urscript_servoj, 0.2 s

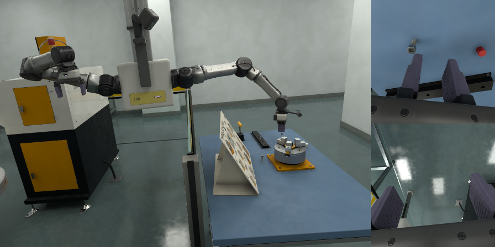R joints 145 67 -119 124 -61 98 -126, 364 -325 463, 0 0 -100, 0 -100 0, 94. L joints 54 102 -108 70 125 -45 10, 134 805 76, 0 -1 -100, 86 -51 1, 31. Torso joints 405. Base. Camera 1543 85 628, -95 8 -30, 11 99 -9
servoj([2.5265, 1.1612, -2.0721, 2.1583, -1.0635, 1.7065, -2.2036]) # right
rq_move(0) # right
servoj([0.9434, 1.7889, -1.8920, 1.2157, 2.1754, -0.7884, 0.1746]) # left
rq_move(171) # left
set_torso([0.405])
set_base([0.000, 0.000, 0.0000])

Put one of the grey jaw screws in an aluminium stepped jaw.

servoj([0.9594, 1.7651, -2.0075, 1.1364, 2.3099, -0.7551, 0.1099]) # left
